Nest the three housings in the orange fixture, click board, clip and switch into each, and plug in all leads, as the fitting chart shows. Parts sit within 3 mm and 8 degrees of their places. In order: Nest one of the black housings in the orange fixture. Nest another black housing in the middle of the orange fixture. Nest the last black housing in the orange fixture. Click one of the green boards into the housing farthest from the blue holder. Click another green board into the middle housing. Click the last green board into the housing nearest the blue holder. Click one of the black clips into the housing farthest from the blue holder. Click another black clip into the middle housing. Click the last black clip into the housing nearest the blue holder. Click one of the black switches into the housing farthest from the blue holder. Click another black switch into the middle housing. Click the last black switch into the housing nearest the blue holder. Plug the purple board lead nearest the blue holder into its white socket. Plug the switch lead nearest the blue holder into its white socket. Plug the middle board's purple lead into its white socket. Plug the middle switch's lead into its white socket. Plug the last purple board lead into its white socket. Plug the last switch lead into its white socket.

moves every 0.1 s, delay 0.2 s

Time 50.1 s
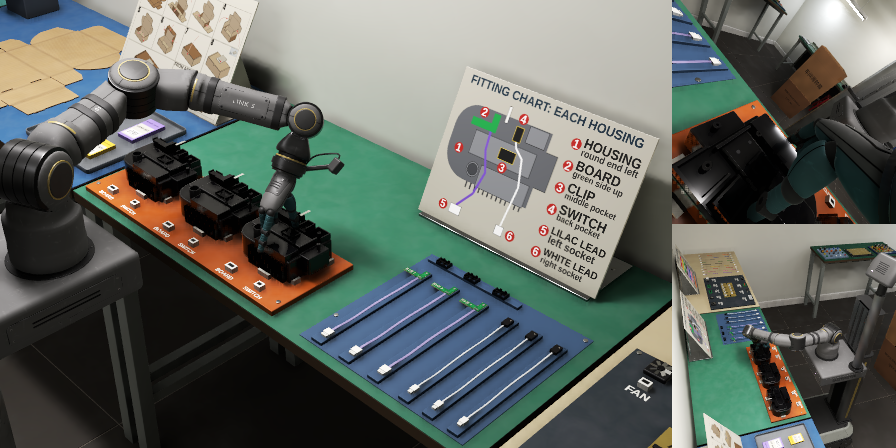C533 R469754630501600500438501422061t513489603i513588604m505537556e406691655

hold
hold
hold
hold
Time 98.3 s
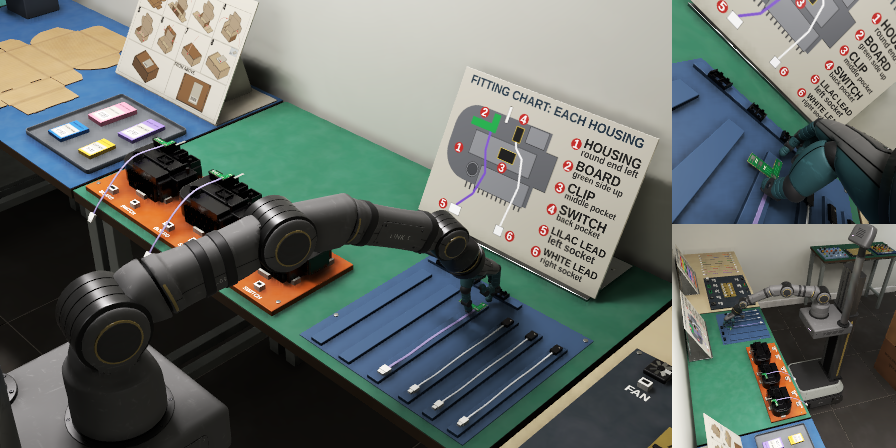C533 R558766595500600500581500559021t513515604i513563605m505536562e476692538

hold
Ri500496500
Rt500505500i500496500
Ri500496500
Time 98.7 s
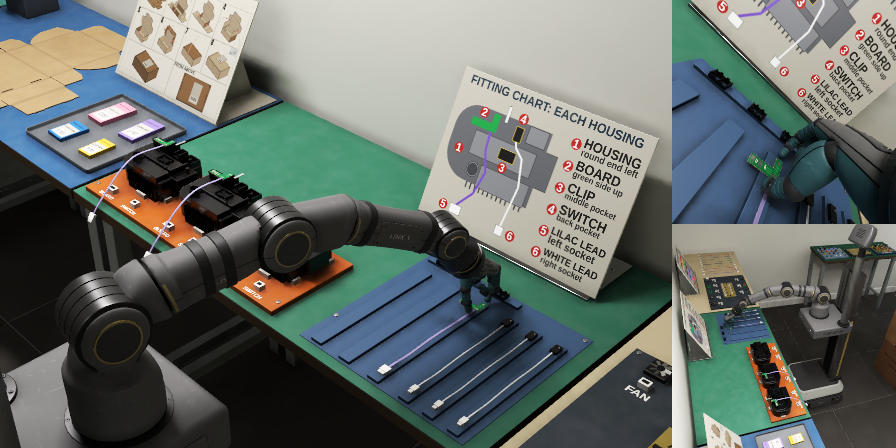C533 R558766595500600500581500559019t513516604i513560605m505536562e476692538

Rt500505500i500496500
Rt500505500i500496500
Rt500506500i500496500
Rt500506500i500496500
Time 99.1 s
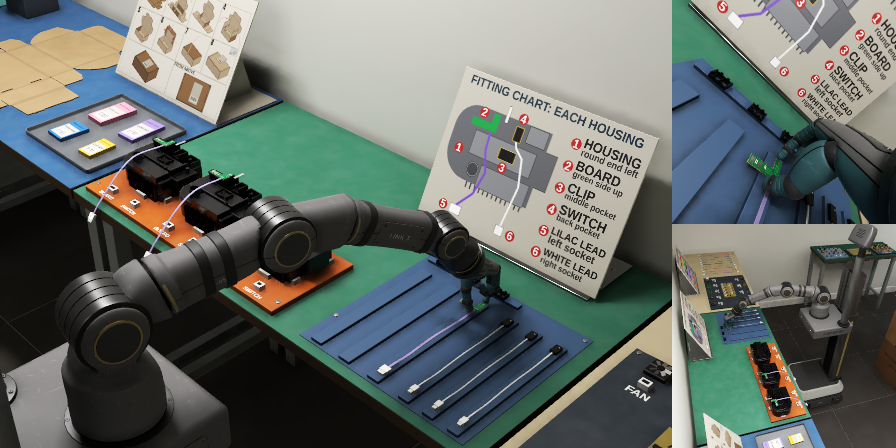C533 R558766595500600500581500559015t513518605i513556605m505536562e476692538

Rt500502500i500499500
Rt500508498i500494498
Rt501511498i501491498m500500498
Ri501492498m500500497
Rt501509498
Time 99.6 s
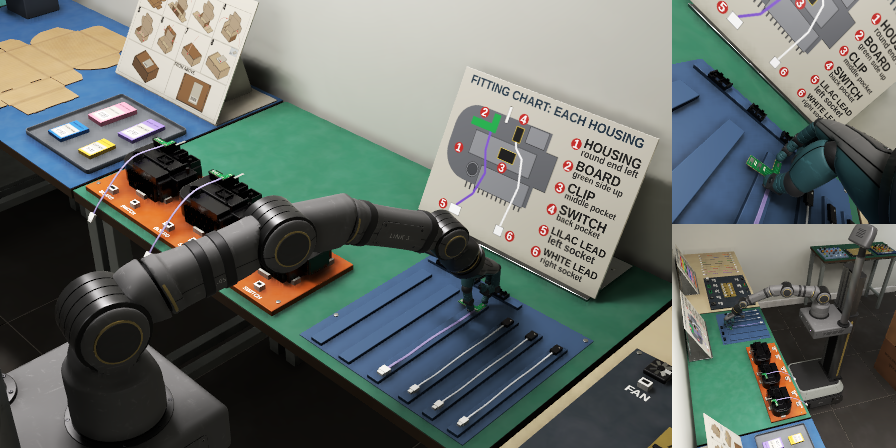C533 R558765595500600500581500559012t513520605i513553605m505536562e476692538

Rt501507498i501494498m500500497
Rt501508498i501493498
Rt501509497i501492497m500500497
Rt501510497i501491497
R500500500t501511496i502490496m500500498
R499495499t501512496i502489496m500500498
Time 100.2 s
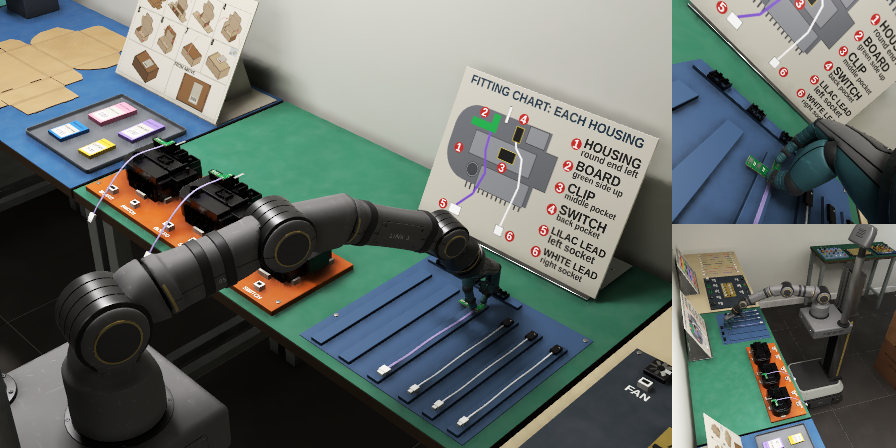C533 R558765595500600500581500559005t513525604i513550605m505536557e476692538

R498484498
R495469495
R490456490500499500500m500501498
R484448484
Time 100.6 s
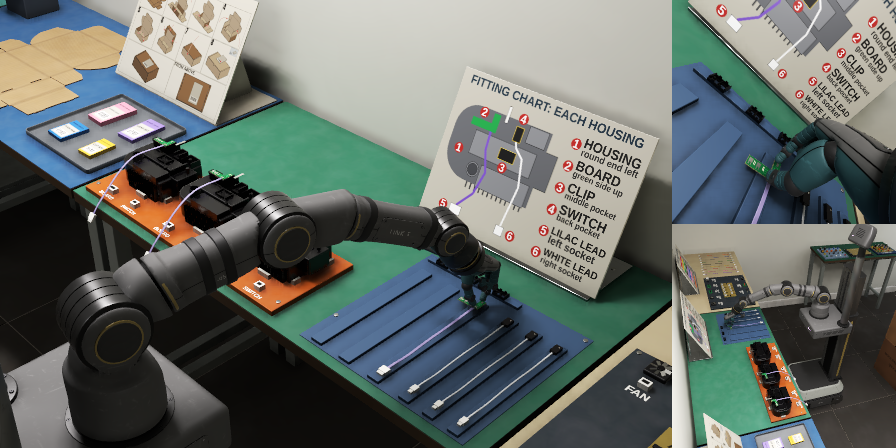C533 R558762595500600500581500559005t513526604i514550605m505536555e476690538

R477446478
R471447472
R467451468
R465454466
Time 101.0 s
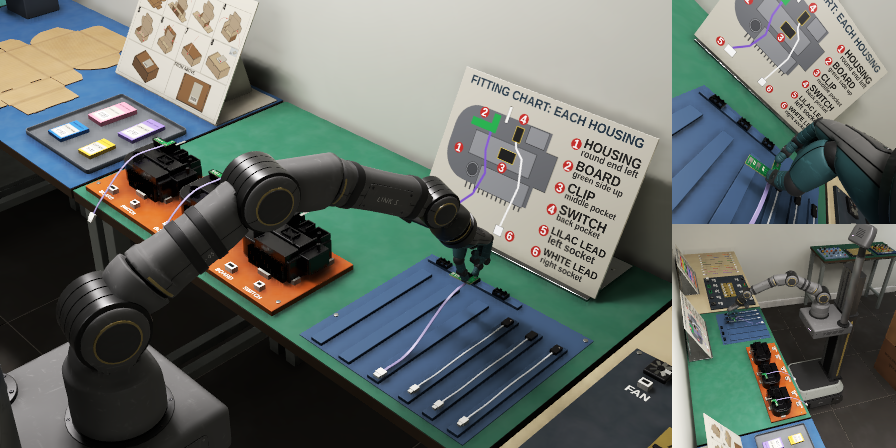C533 R552745589501600500580499560005t513526604i514550605m505537553e471672534

R463456466
R462456467
R459457469
R456458471
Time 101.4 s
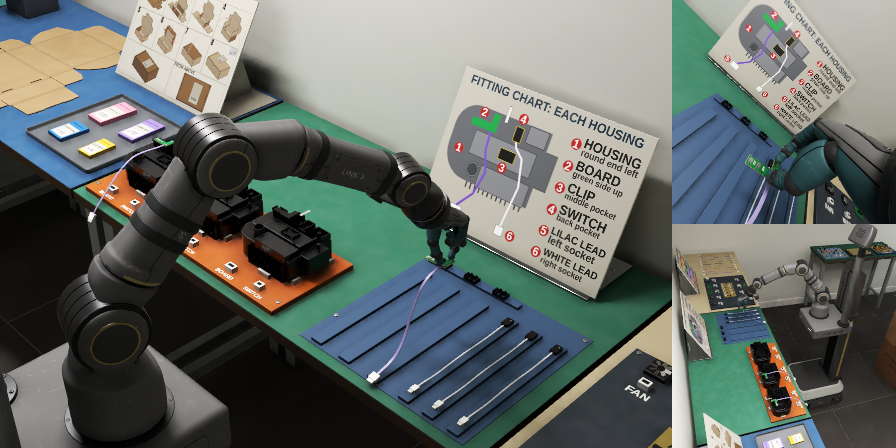C533 R539728577501600500580499560005t513526604i514550605m505537553e459652524

R451462474
R446467478
R442474485
R440480492
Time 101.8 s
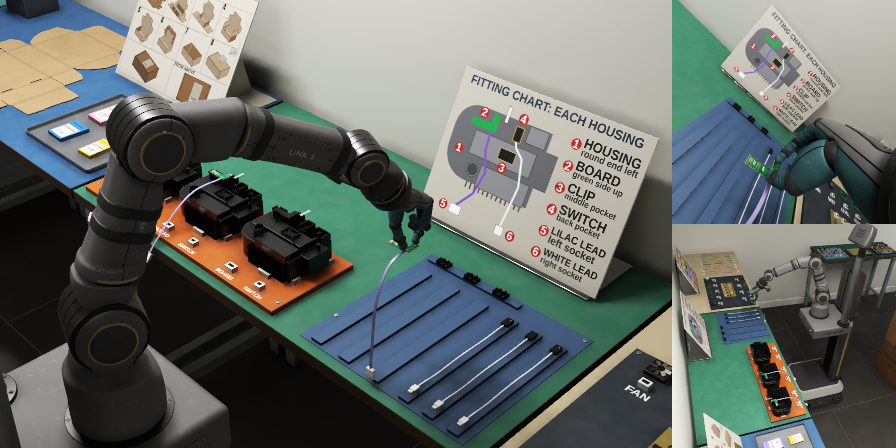C533 R523714567501600500580499560005t513526604i514550605m505537553e442641514

R442486503
R447491516
R452496529
R456498538500501501500
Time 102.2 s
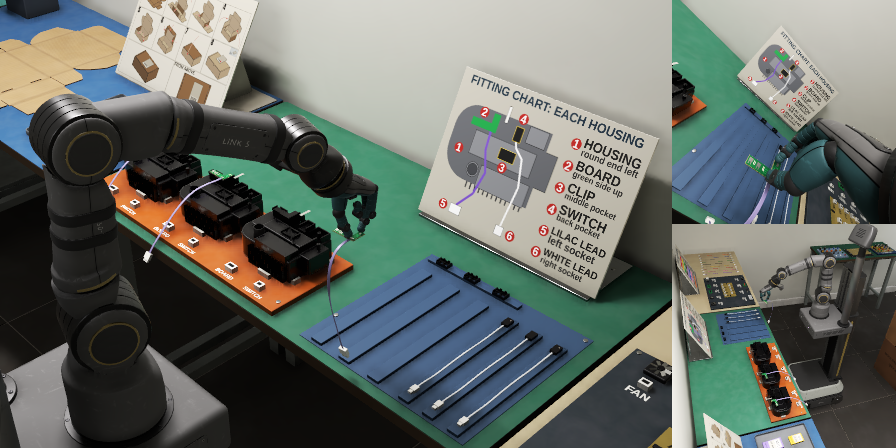C533 R501707565501600500580499560005t513526604i514550605m505537553e422637506

R457500544
R456500547500501501500
R456500548
R455500548500501500500
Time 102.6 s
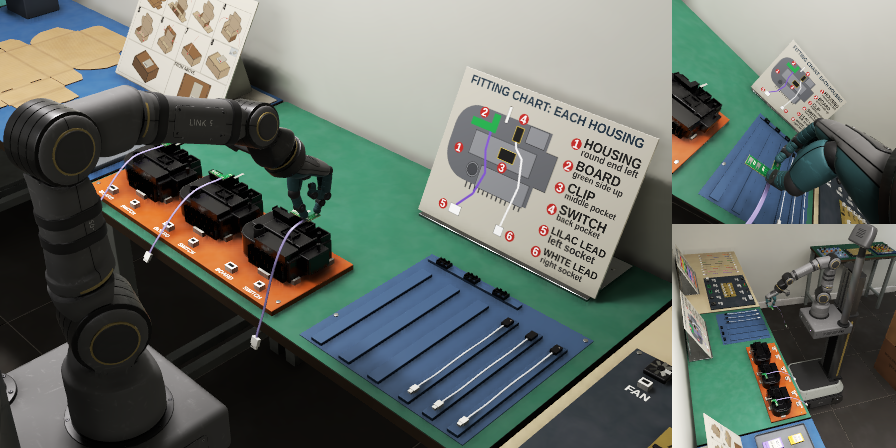C533 R485706579500600500581500559005t513526604i514550605m505537553e416637504

R456500548
R457500547501501500500
R460500544501501501500
R463501540
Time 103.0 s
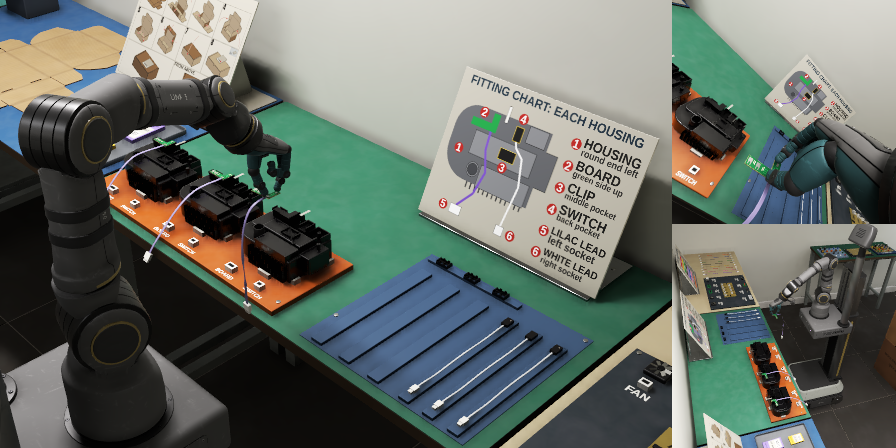C533 R470706594501600499581500558005t513526604i514550605m505537553e419637509

R467509535
R472524530500501500500
R478541525
R483554521
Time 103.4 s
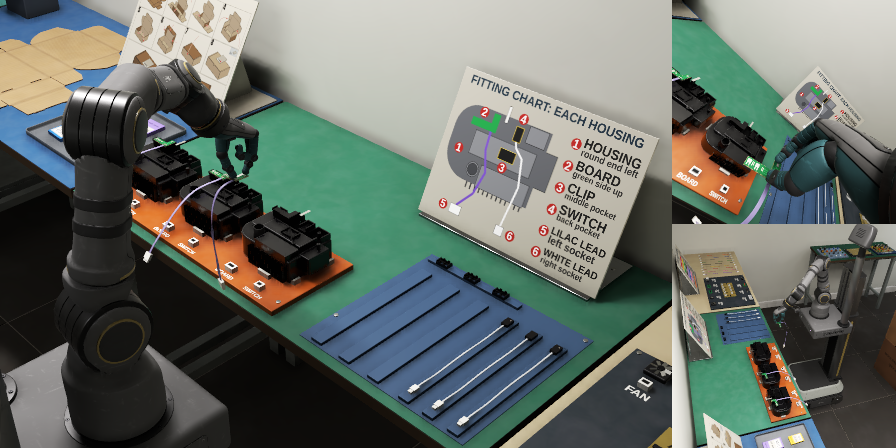C533 R455708610500600500582500558005t513526604i514550605m505537553e428638517

R494559520501500500500e524521538
R508555525
R524545532
R537532539
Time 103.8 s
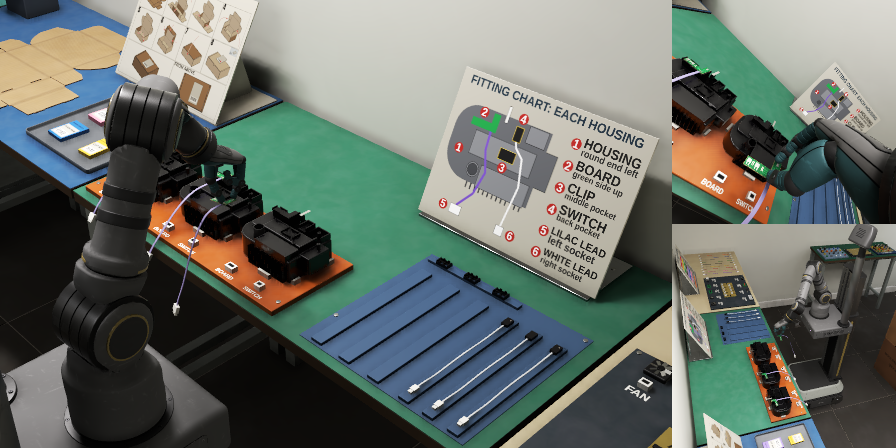C533 R450727619500600499582500557005t513526604i514550605m505537553e437644530

R544521542
R548513544
R546509542
R542507538
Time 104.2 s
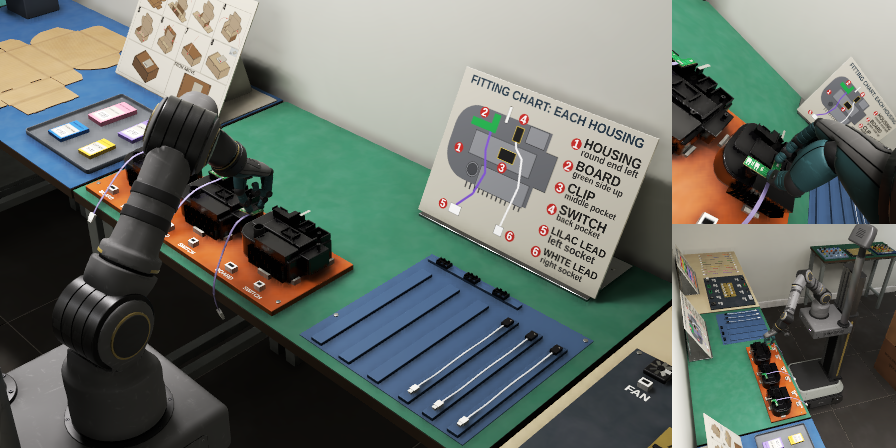C533 R462738633500600499582500557005t513526604i514550605m505537553e446656543

R530508527
R516510513
R505509502e505508502
Re504502499
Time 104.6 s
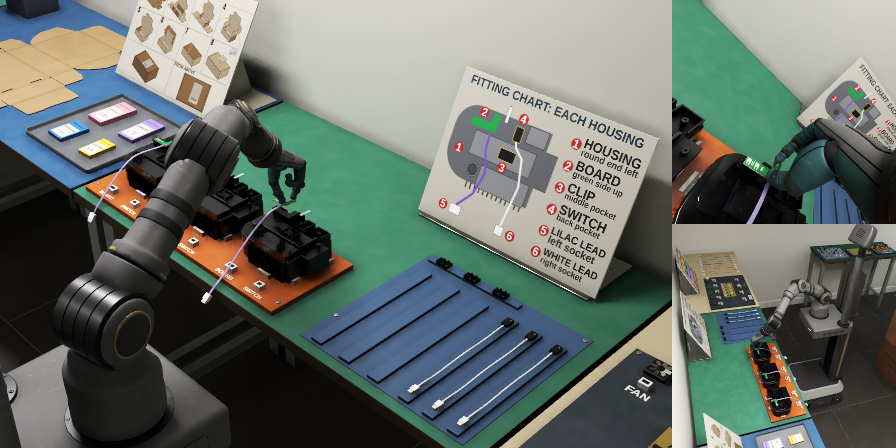C533 R475742645500600499582501557005t513526604i514550605m505537553e450669553

hold
hold
hold
hold
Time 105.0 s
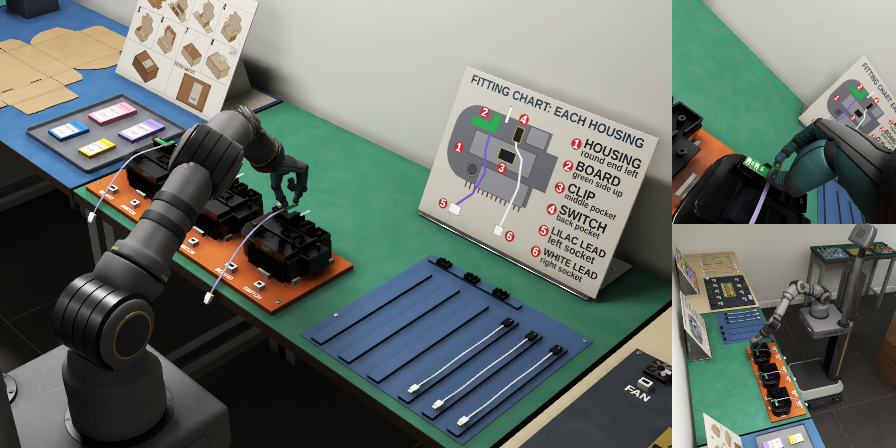C533 R475744645500600500582500557005t513526604i514550605m505537553e452671554

hold
R501499499
R502499499
hold
hold
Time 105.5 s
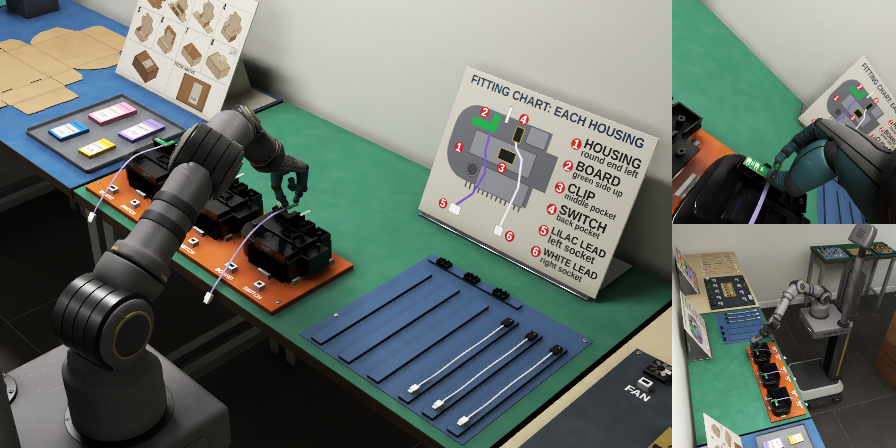C533 R475744645500600500582500557005t513526604i514550605m505537553e452671554

hold
R501501499502499503500
R501502498505498505500
R502504497509496509500
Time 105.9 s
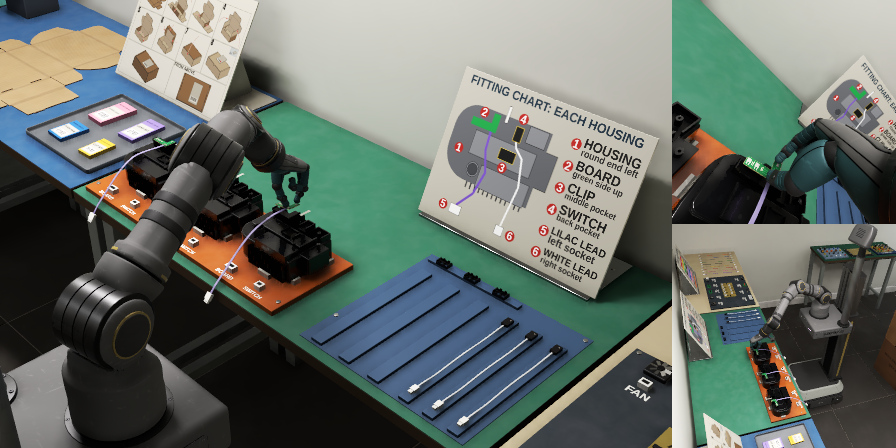C533 R476744645500600500582500557005t513526604i514550605m505537553e452671553

R503505497511495511500
R503506497509496511500
R502505498506498507500
R501506498503499504500
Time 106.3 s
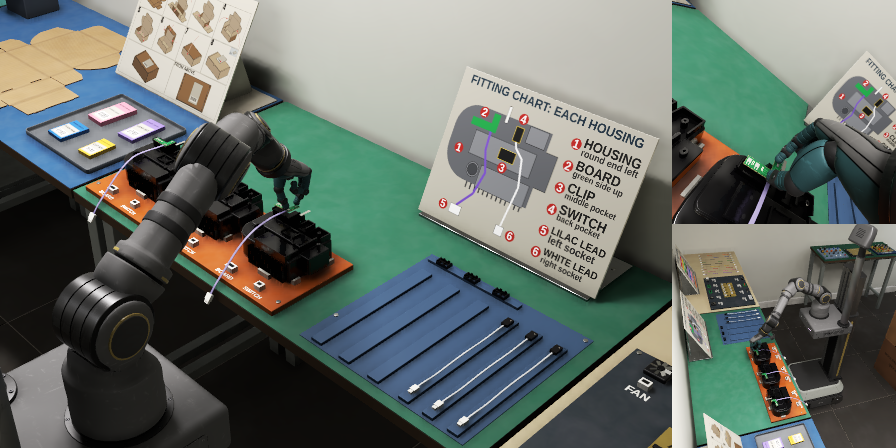C533 R476745645491599508580502560005t513526604i514550605m505537553e455670550

R500507499502499501500
R501508499503500498500
R500508499504500496500
R500509498505500495500
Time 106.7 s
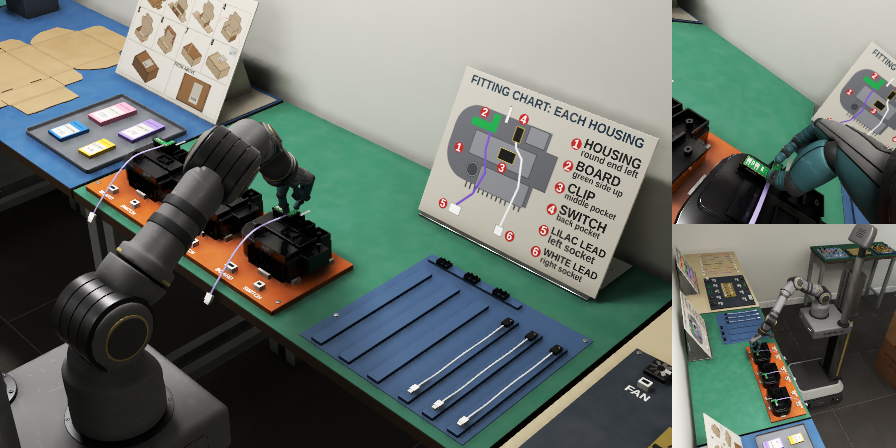C533 R476747644484598514578504562005t513526604i514550605m505537553e458670548

R500510499504500495500
R500510499
hold
hold
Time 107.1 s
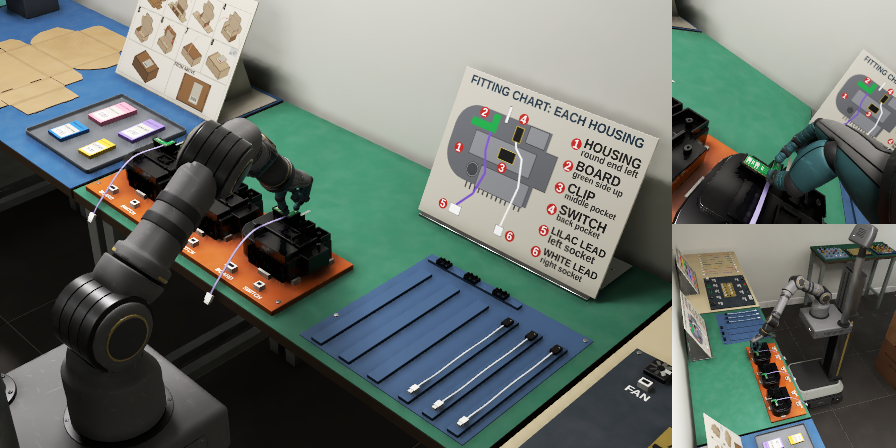C533 R476748644489598519578497562005t513526603i514550605m505537553e455667548

R501509500500500500500
hold
hold
R502506501497501501500
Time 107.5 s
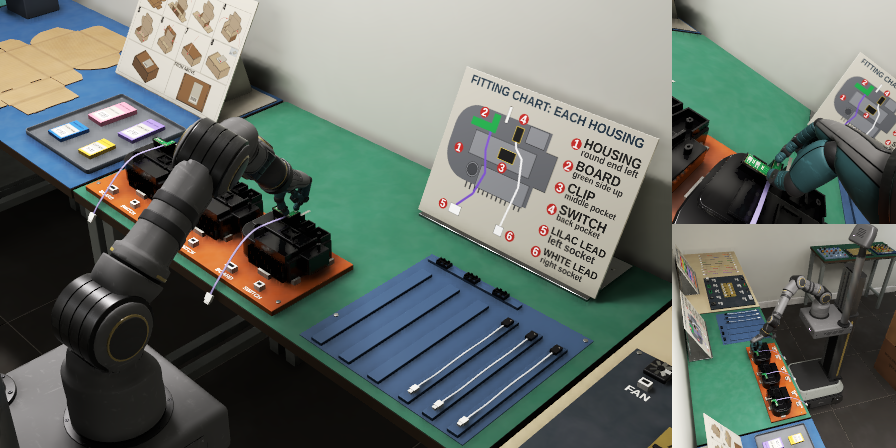C533 R475748644491597521578494562005t513527603i514551605m505537553e455666548

R503503501495501504500t501511497
R503500502494500505500t500507499i500493497m500500502
R502498501495500505500t500498501i499503500m500500504
R501497500497500503500t500492501i499511501m500499508
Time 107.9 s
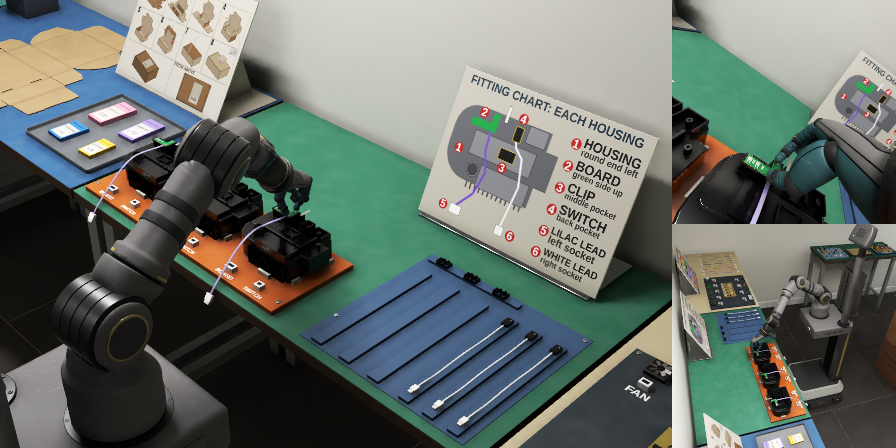C533 R475748644489598519578497562005t513526603i514550605m505537553e455667548

R501496500t500491501i499512501
R501492499t500493500
R501486500i500503500m500500502
R500479499
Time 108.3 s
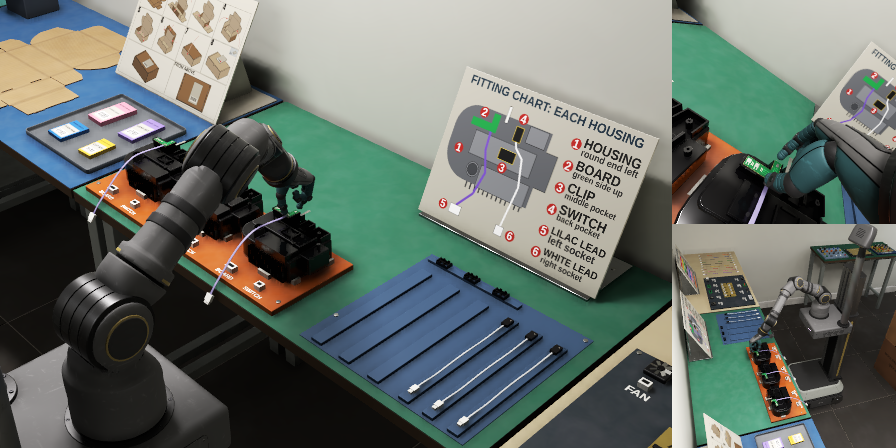C533 R476747645484598514578504562015t513520605i513559605m505536560e457669548

R500477499
R500482499
R500491500
hold
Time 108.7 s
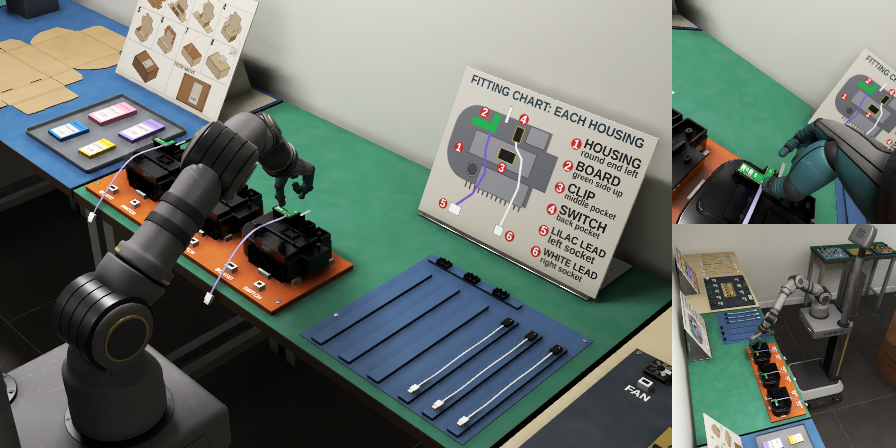C533 R476741644485598514578503562019t513517604i513562605m505536562e457667546

hold
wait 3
Rt500497501i500504501
Rt500489501i500513501
Rt500480501i500521500
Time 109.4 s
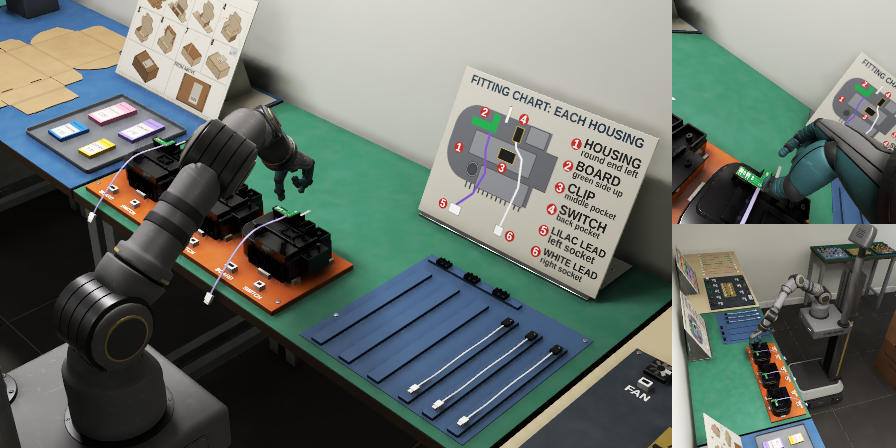C533 R476739645484598514578503562019t513517604i513562606m505536562e457666546

Rt500477498i500522497
Rt500483497
hold
hold
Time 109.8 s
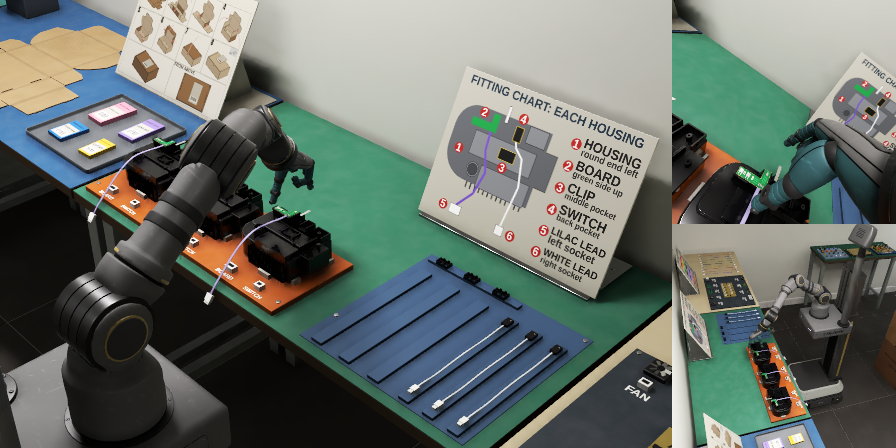C533 R476739645484598514578503562053t513495605i513585605m505536562e457666546

hold
hold
hold
B501502500
B507509500
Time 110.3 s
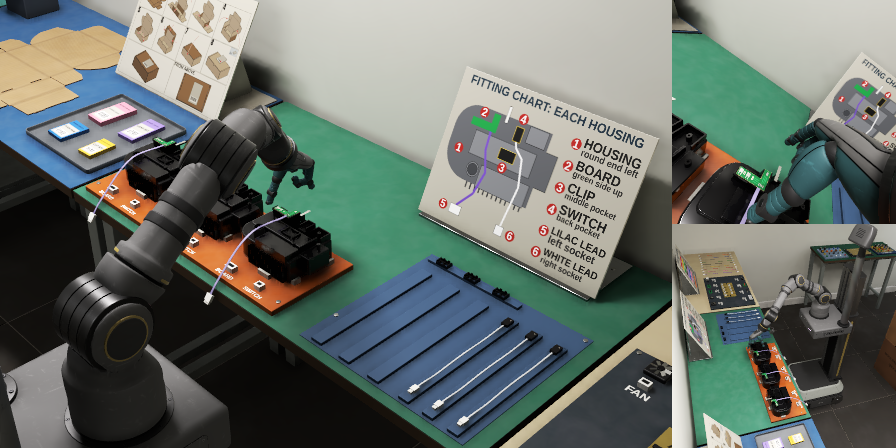C533 R476739645484598514578503562058t512490603i513585605m505536562e457666546

B517521500
B527533500
B533542500
B536546500
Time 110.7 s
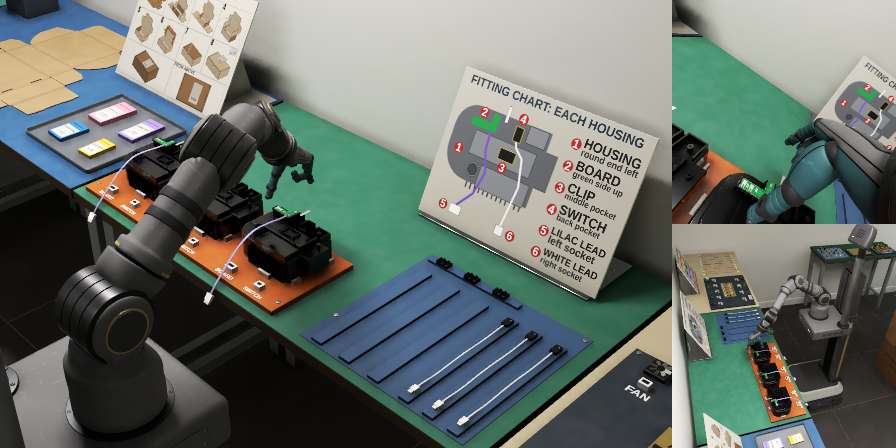C533 R475738651484598515578503562059t512490603i513585605m505536562e456666550

B536546500
B533541500
B526533500
B517521500
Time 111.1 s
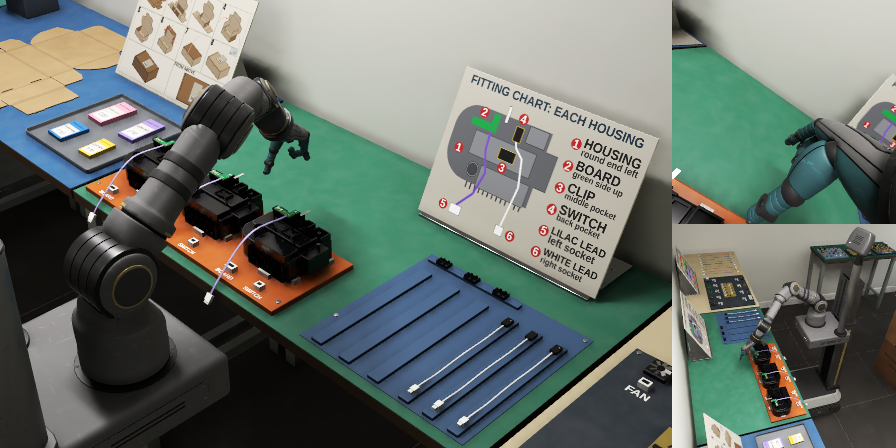C533 R473739675485598514578503562059t512490603i513586605m505536562e454666573

hold
hold
hold
hold
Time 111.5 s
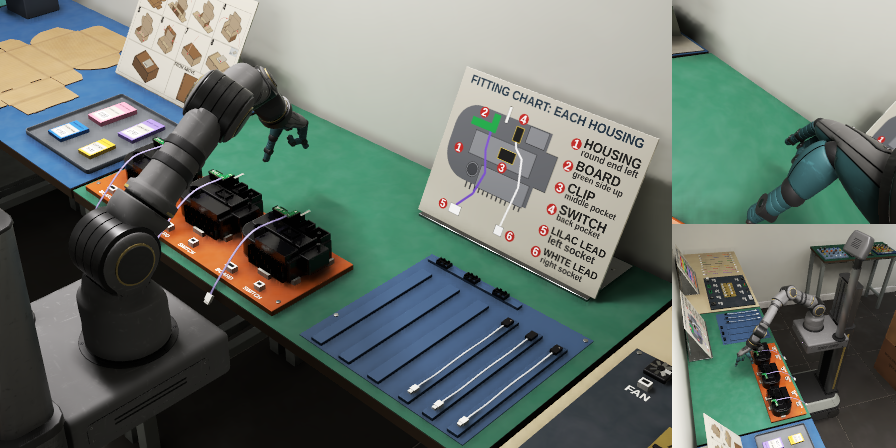C533 R472739684484598514578504562059t512490603i513586605m505536562e453666585

hold
hold
hold
hold
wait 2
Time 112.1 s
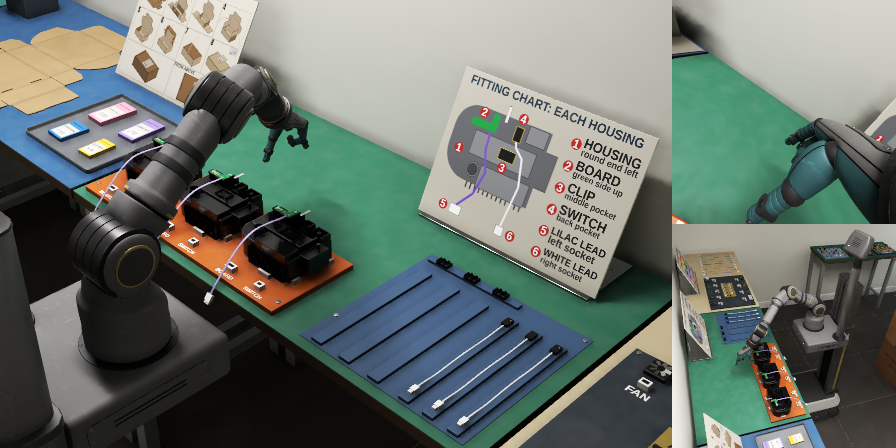C533 R472739684484598514578503562059t512490603i513586605m505536562e453666585

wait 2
R509499493t500508500i500495500
R519499485499499499500t500513496i500489493
R534499474499499498500t500516490i500489491
R543500466498498498500t500513488i500492488
R551500460498499497500t501512491i501493490
R553499458497498497500t501511495i501490494
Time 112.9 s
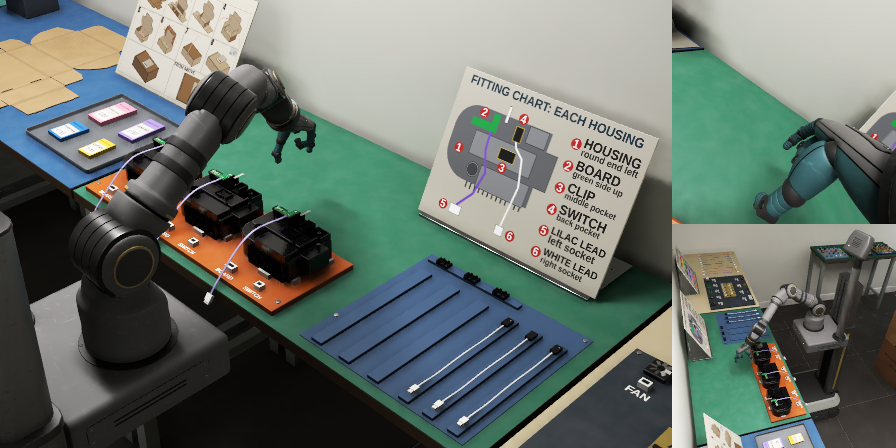C533 R477739680485598513578503563040t513503600i513574601m505536562e455665582

R553499458497498497500t501510498i501490497e520499470
R553499458497498498500t500505499i500495499
R553500458498498497500t500501500i500495500
R553500459498498497500
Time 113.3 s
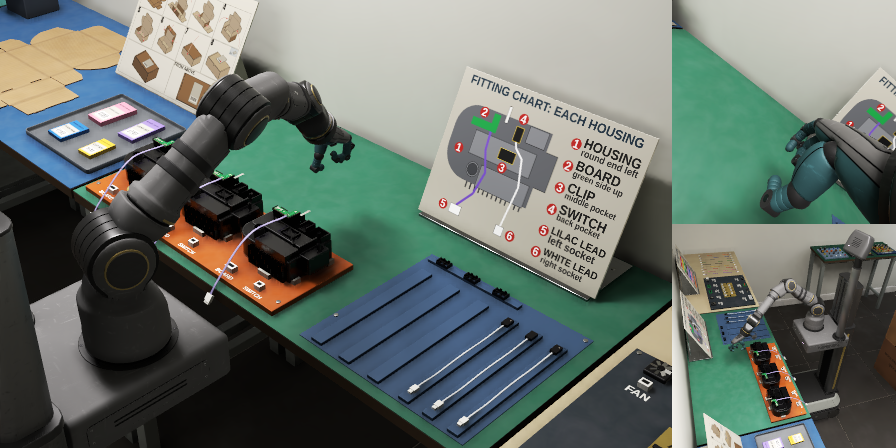C533 R496739665489599510577502564021t514517591i514563591m505536562e461662572

R553500459498499497500t501500500
R553499459497499497500t500503500
R553500458497499497500t500501499i500497499e518516474
R552502459497498497500t501508497i502490496m500500498
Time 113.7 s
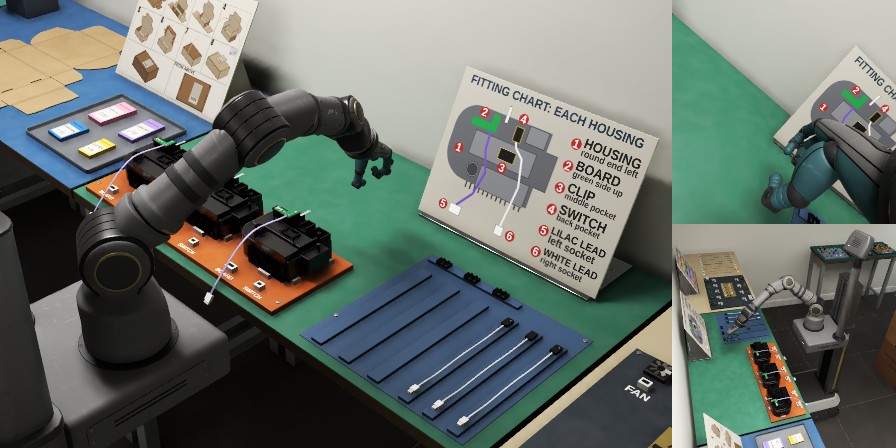C533 R513739652492599508575501566017t514518591i514559591m505536562e468664562

R551512460498498497500t500501500i500498500m500500501
R547523464498498497500t501508498i501495498m500500499
R539538470498498497500t500498501i499505502m500500501
R530548477497498497500t500497501
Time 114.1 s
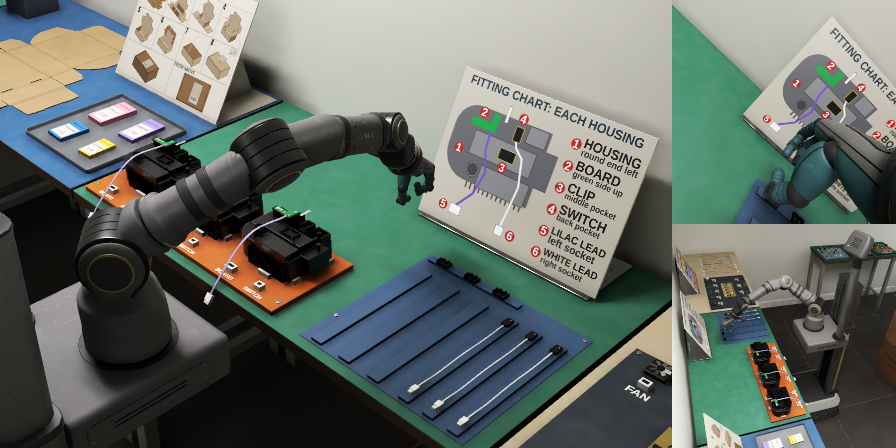C533 R532739637495600504574501567009t514523589i515553589m505536561e474671553

R520546483i499505502
R514535489498499497500
R507519494
hold
